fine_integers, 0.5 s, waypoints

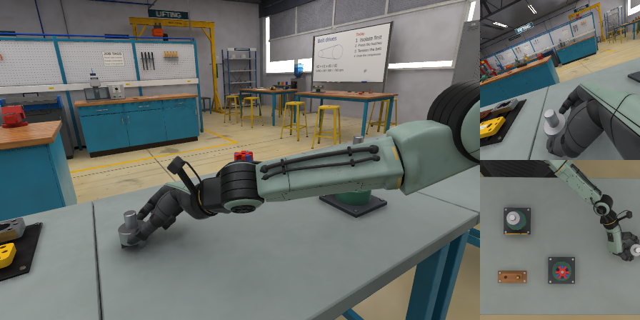R 404 764 41, -3 82 -57, 100 4 0, 36, tips 19 18 149, 19 94 150, 8 52 90, -13 48 80. Camera -106 624 336, 94 -15 -31, -17 -99 -4
40422,76412,4106,-16045,-16720,-8378,3614,1916,1782,14852,1936,9379,14975,799,5234,8978,-1342,4833,7993

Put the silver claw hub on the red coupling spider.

40380,76839,3776,-16080,-16728,-8355,1593,2078,3875,14516,2186,7244,14642,804,5183,8678,-1342,4833,7689
